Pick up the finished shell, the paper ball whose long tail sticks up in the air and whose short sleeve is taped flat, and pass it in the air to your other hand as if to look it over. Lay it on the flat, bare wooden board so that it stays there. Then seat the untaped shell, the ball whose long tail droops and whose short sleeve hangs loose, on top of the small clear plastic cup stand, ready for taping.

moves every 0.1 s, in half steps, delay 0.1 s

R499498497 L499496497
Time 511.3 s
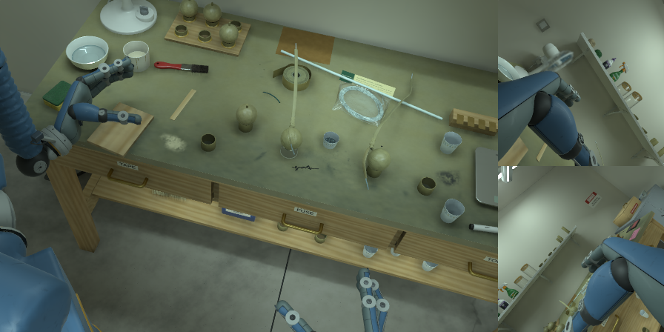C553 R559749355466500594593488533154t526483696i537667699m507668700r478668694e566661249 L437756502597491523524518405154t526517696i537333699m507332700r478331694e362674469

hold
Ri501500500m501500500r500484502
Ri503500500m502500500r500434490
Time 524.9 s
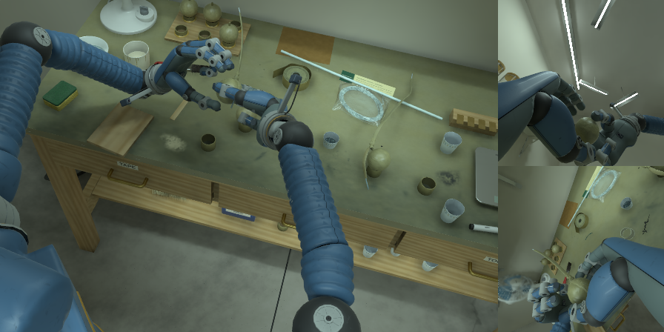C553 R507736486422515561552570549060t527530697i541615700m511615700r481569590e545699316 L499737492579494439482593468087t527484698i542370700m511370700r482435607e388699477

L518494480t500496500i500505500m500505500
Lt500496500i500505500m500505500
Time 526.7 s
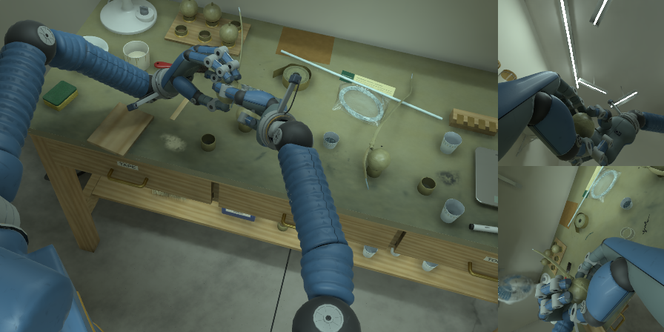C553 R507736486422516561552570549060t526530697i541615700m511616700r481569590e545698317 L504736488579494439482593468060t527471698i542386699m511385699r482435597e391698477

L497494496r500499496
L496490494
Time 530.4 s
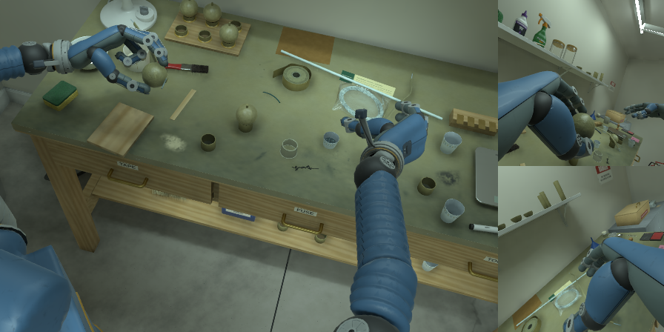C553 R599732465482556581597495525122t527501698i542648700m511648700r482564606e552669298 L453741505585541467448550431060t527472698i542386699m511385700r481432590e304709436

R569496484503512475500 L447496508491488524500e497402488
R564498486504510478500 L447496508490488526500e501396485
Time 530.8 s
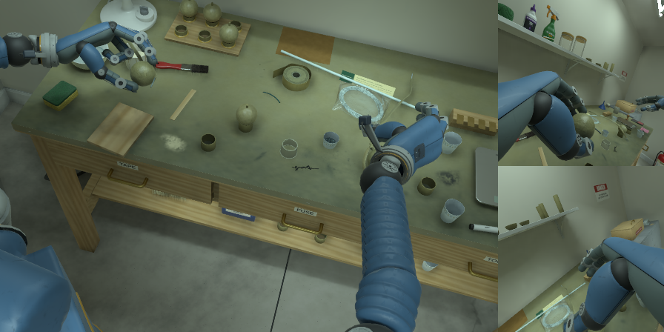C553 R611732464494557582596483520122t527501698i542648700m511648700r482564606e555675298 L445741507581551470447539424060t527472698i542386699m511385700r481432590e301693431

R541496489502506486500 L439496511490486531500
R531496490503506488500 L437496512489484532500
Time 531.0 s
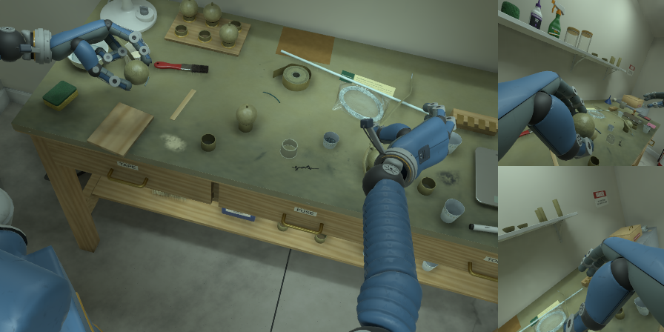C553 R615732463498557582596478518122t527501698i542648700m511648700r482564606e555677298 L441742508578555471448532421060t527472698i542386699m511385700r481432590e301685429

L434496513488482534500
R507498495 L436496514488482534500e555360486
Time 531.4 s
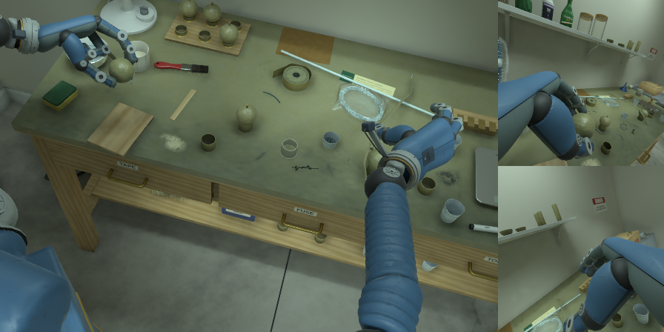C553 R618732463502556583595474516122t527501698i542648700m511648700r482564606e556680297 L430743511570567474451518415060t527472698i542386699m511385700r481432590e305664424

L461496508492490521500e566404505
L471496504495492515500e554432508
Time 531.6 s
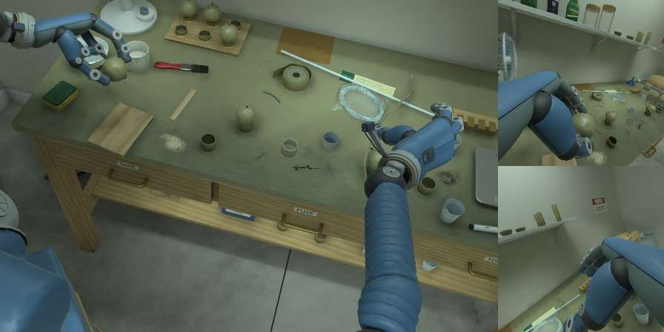C553 R618732463502556583595474516122t527501698i542648700m511648700r482564606e556681298 L426743512566571474453511412060t527472698i542386699m511385700r481432590e310654422

Le537462511
L489496499499498506500
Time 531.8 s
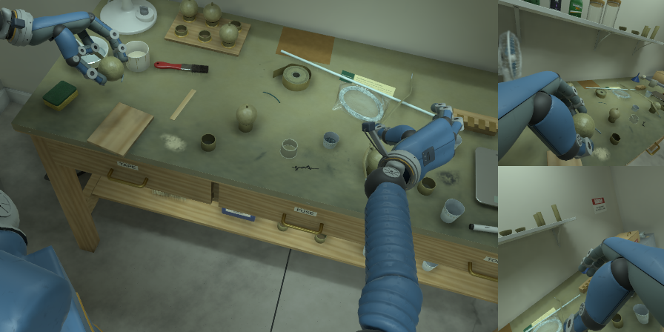C553 R619732463502556583595474515122t527501698i542648700m511648700r482564606e556681298 L424743513563573474455508411060t527472698i542386699m511385700r481432590e314647422

hold
L497496496
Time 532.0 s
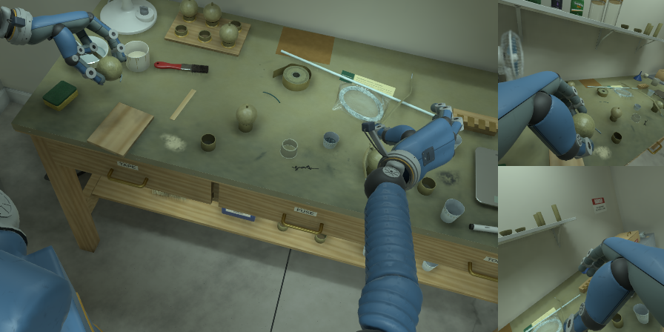C553 R618732463502556583595474515122t527501698i542648700m511648700r482564606e556681298 L423743513563574474455507411060t527472698i542386699m511385700r481432590e315644421

hold
hold
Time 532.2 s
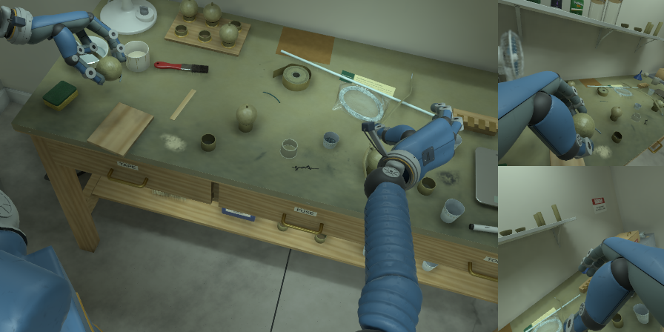C553 R618732463502556583595474515122t527501698i542648700m511648700r482564606e556681298 L423743513562574474455507411060t527472698i542386699m511385700r481432590e316644422

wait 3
R497498492
hold
hold
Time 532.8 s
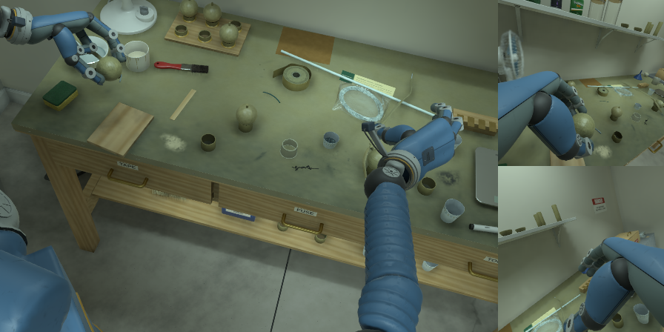C553 R618732463502556583595474515122t527501698i542648700m511648700r482564606e556681298 L423743513562574474455507411060t527472698i542386699m511385700r481432590e316644421

hold
hold
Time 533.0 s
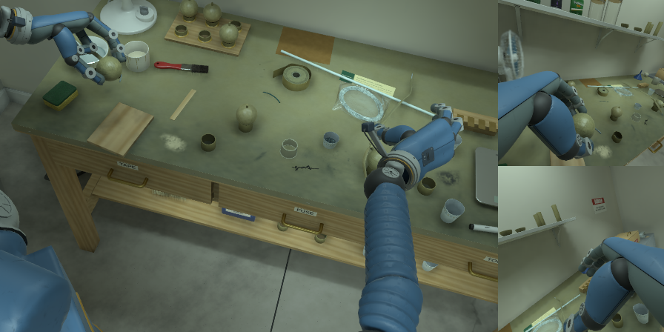C553 R618732462502556583595474515122t527501698i542648700m511648700r482564606e556681297 L423743513562574474455507411060t527472698i542386699m511385700r481432590e316644422

L499496497
R499506497e491516520 L499504497e504516515
R497516496e491528520 L499514497e504528515
R497532496e491544520 L497530496e504542515
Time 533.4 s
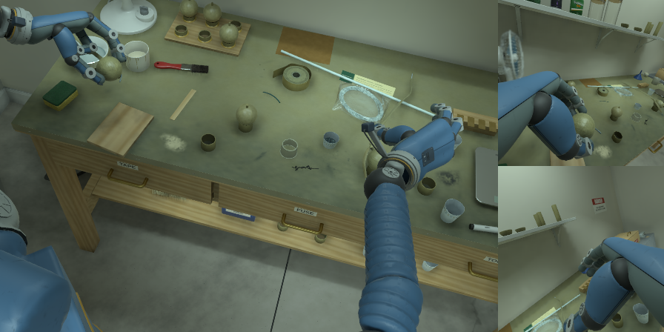C553 R618732462502556583595474515122t527501698i542648700m511648700r482564606e556681297 L423744513562574474455507411060t527472698i542386699m511385700r481432590e316644422

R497546496e491558518 L499544497e506554516
R498558495e493568519 L500556496e505564518
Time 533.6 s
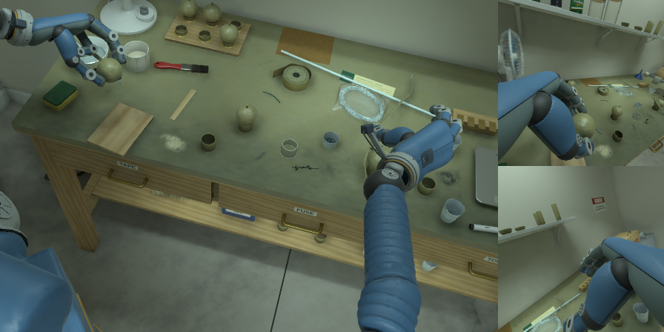C553 R618734462502556583595474516122t527501698i542648700m511648700r482564606e556683297 L423746513562574474455507411060t527472698i542386699m511385700r481432590e316646422

R500564496e494574517 L500562496e505570518
R500566496e494576517 L500562496e505570518
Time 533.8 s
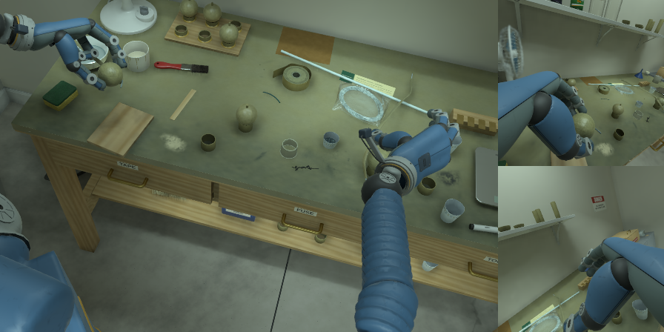C553 R618739463502556583595474516122t527501698i542648700m511648700r482564606e556687298 L423750513562574474455507411060t527472698i542386699m511385700r481432590e316650422

R498558495e492572516 L500556496e506566516
R498554495e492568516 L499552497e508564515
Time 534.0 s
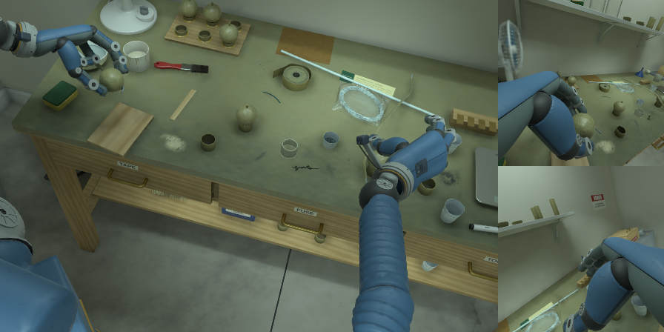C553 R618744463502556583595474516122t527501698i542648700m511648700r482564606e556692298 L423755513562574474455507411060t527472698i542386699m511385700r481432590e315655422

R498554495e492566516 L499552497e508562515
R498554495e491566518 L497552496e508560515
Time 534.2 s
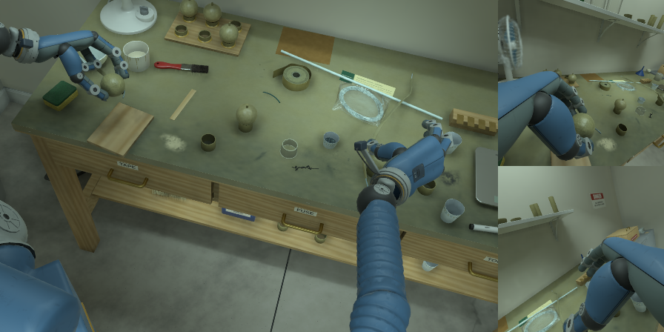C553 R618749463502556583595474515122t527501698i542648700m511648700r482564606e557697298 L423760513562574474455507411060t527472698i542386699m511385700r481432590e315660422

R498552495e491564518 L497550496e508560515
R498554495e491566518 L499552497e507560514
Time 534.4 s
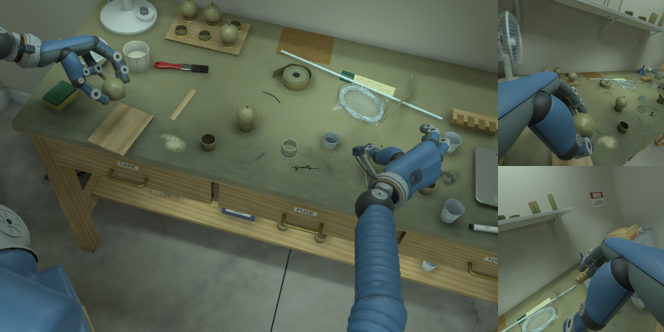C553 R618753462502556583595474515122t527501698i542648700m511648700r482564606e557701298 L423764513562574474455507411060t527472698i542386699m511385700r481432590e315664422

R498554495e492566516 L499552497e507562514
R498554495e491566518 L500552496e507562514
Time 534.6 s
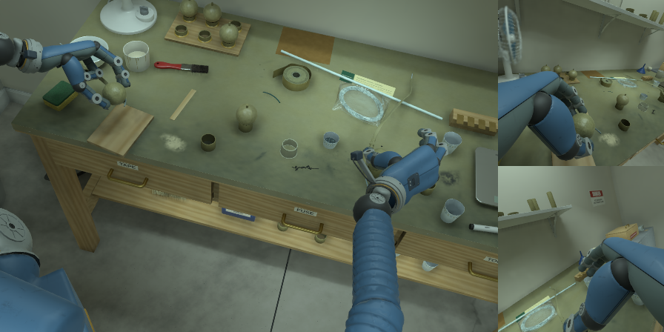C553 R618757462502556583595474515122t527501698i542648700m511648700r482564606e557705298 L423769513562574474455507411060t527472698i542386699m511385700r481432590e315669422

R500554496e491566518 L500552496e508562515
R500554496e491566518 L500552496e509560513
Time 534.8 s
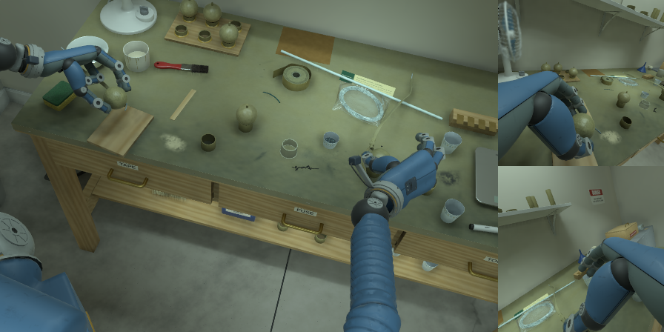C553 R618762462502556583595474515122t527501698i542648700m511648700r482564606e557709298 L423773513562574474455507411060t527472698i542386699m511385700r481432590e315673422

R500554496e492568516 L499552497e509562513
R497556496e492568516 L499554497e507564512
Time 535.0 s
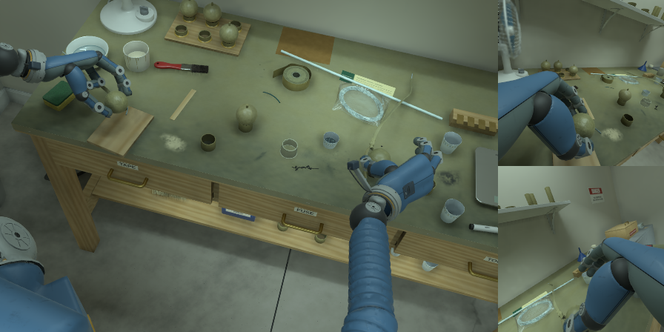C553 R618766462502556583595474515122t527501698i542648700m511648700r482564606e556714298 L423777513562574474455507411060t527472698i542386699m511385700r481432590e315678422

R497556496e492568516 L499554497e507564514
R497554496e492566516 L499552497e507562514
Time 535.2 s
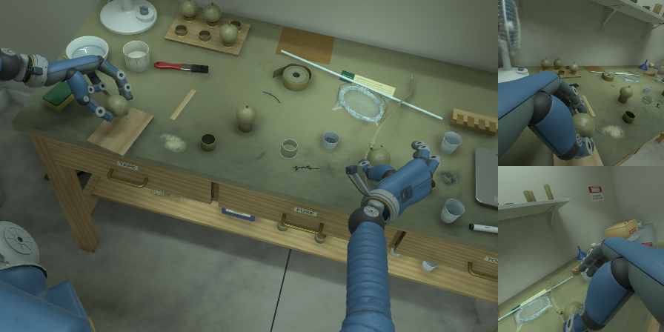C553 R618771462502556583595474515122t527501698i542648700m511648700r482564606e556718298 L423782513562574474455507411060t527472698i542386699m511385700r481432590e316682422

R498552495e492564516 L499550497e507560512
R498544495e490560515 L497544496e509558509
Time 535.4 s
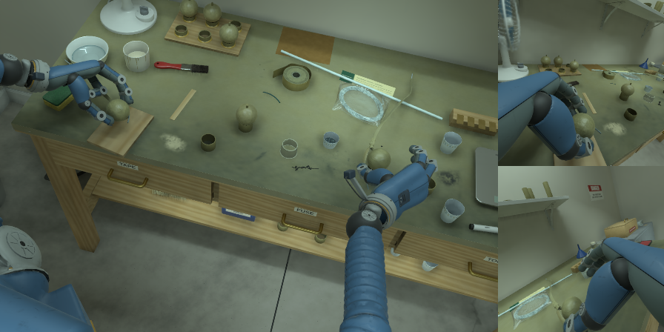C553 R618775462502556583595474515122t527501698i542648700m511648700r482564606e556723298 L423786513562574474455507411060t527472698i542386699m511385700r481432590e315686422

R500536496e490550515 L497534496e509548509
Re490536515 Le509534509
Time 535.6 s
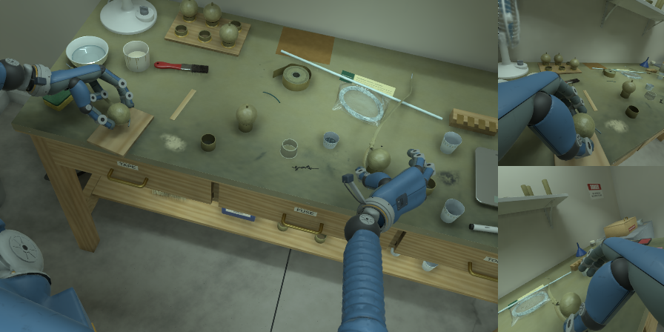C553 R618779462502556583595474515122t527501698i542648700m511648700r482564606e556727298 L423790513562574474455507411060t527472698i542386699m511385700r481432590e316691422

L499506497
hold
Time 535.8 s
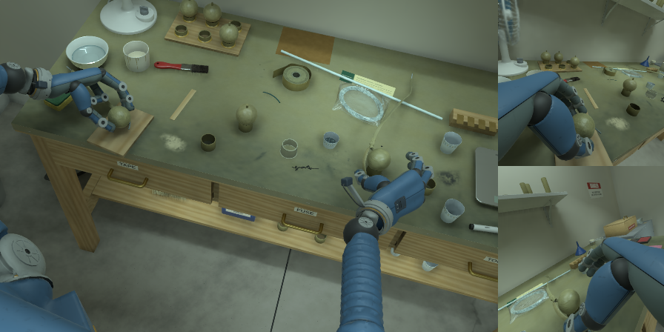C553 R618782462502556583595474515122t527501698i542648700m511648700r482564606e556730298 L423793513562574474455507411060t527472698i542386699m511385700r481432590e316694422

R498500495
hold
